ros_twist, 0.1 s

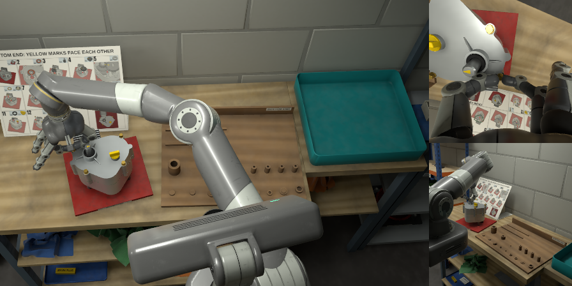R 625 436 169, 0 0 -100, -12 99 0, 4, tips 0 -15 158, 30 110 169, 0 12 160, -30 106 171. Base. Camera -229 240 1441, 52 -15 -84, -21 -98 4

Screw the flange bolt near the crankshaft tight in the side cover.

twist: {linear: {x: 0.000, y: -0.004, z: 0.005}, angular: {x: 0.00, y: 0.00, z: 0.18}}
gripper: {position: 0.000}
thumb: {thumb_x: 0.000, thumb_y: -0.025, thumb_z: 0.015}
index: {index_x: 0.000, index_y: 0.018, index_z: -0.014}
middle: {middle_x: 0.000, middle_y: 0.040, middle_z: 0.020}
ring: {ring_x: 0.000, ring_y: 0.035, ring_z: -0.020}
cmd_vel: {linear: {x: 0.000, y: 0.000}, angular: {z: 0.00}}
